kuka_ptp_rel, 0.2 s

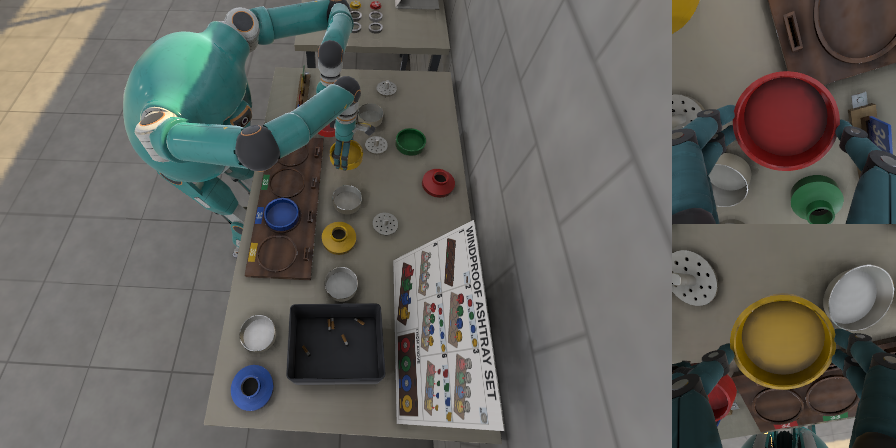R joints 131 41 -94 91 110 -78 161, 497 1 112, 1 0 -100, 5 -100 0, 96, tips 0 -59 146, 12 55 147, -12 55 146. L joints 90 65 -50 127 -86 95 -104, 399 135 84, 0 -11 -99, -100 10 -1, 97, tips 0 60 146, 12 -54 146, -12 -53 147. Torso joints 400. Base. Camera 701 -698 992, -16 45 -88, 95 31 -1

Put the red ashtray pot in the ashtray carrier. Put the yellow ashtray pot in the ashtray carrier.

R: PTP_REL {A1 0.18, A2 0.05, A3 0.06, A4 0.05, A5 0.04, A6 -0.10, A7 0.05}
R: GRIP(81.4)
L: PTP_REL {A1 3.51, A2 -6.50, A3 -3.01, A4 4.59, A5 0.01, A6 0.09, A7 3.07}
L: GRIP(81.6)
SET_torso({t1 -0.8})
